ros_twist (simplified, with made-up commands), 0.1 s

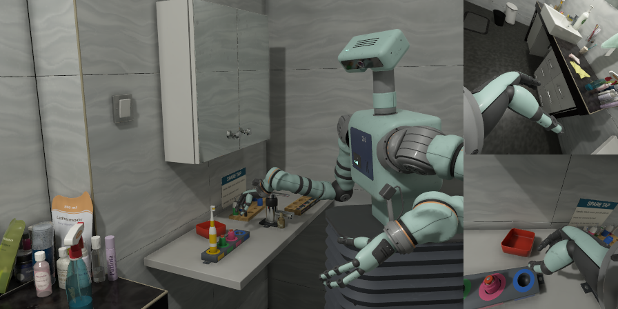R 444 -348 863, 52 23 -82, 42 -91 1, 15, tips 13 20 104, 13 59 105, 6 37 62. L 294 457 1034, 64 -68 -37, -52 -73 45, 81, tips 13 10 103, 18 -89 104, 3 -89 105. Base. Camera 510 1225 1401, -3 -98 -19, -100 3 -3

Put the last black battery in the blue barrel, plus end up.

right_twist: {linear: {x: -0.031, y: -0.234, z: 0.046}, angular: {x: -0.04, y: 0.01, z: 0.58}}
right_gripper: {position: 0.014}
right_thumb: {thumb_x: 0.000, thumb_y: 0.000, thumb_z: 0.000}
right_index: {index_x: 0.000, index_y: 0.000, index_z: 0.000}
right_middle: {middle_x: 0.000, middle_y: 0.000, middle_z: 0.000}
left_twist: {linear: {x: 0.001, y: -0.003, z: 0.001}, angular: {x: 0.00, y: 0.00, z: 0.00}}
left_gripper: {position: 0.081}
left_thumb: {thumb_x: 0.000, thumb_y: 0.000, thumb_z: 0.000}
left_index: {index_x: 0.000, index_y: 0.000, index_z: 0.000}
left_middle: {middle_x: 0.000, middle_y: 0.000, middle_z: 0.000}
cmd_vel: {linear: {x: 0.000, y: 0.000}, angular: {z: 0.00}}
